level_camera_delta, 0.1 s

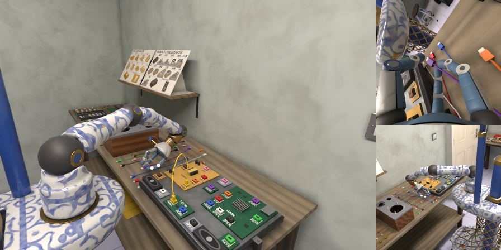R -188 543 926, -63 55 -54, 37 83 42, 20, tips 0 -39 147, 7 3 146, -7 3 146. Base. Camera 588, 1 33 95, 100 -2 0

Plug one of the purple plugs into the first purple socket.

R500499499496500503498t500500500i499500499m501500500
